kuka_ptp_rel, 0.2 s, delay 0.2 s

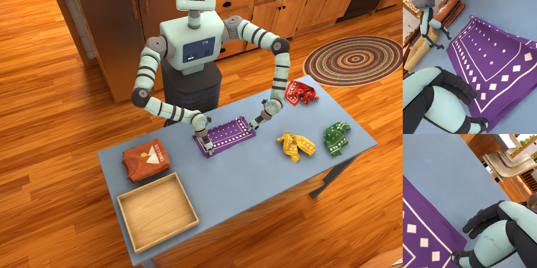R joints 77 52 -89 99 57 -62 96, 548 -148 870, 0 0 -100, 99 11 0, 30, tips 13 18 104, 18 60 105, 4 61 105. L joints 101 44 -132 78 -3 38 67, 526 145 871, 0 -1 -100, -10 100 -1, 32, tips 12 -17 104, 18 -61 105, 4 -62 105. Torso joints 273. Base. Camera 1184 -519 2098, -50 26 -82, 42 91 3

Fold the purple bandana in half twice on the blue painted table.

R: PTP_REL {A1 -0.66, A2 -0.40, A3 -0.02, A4 -0.55, A5 -0.83, A6 0.37, A7 0.07}
R: GRIP(30.4)
L: PTP_REL {A1 -0.87, A2 -0.40, A3 0.29, A4 -0.62, A5 0.07, A6 -0.21, A7 -0.30}
L: GRIP(31.8)
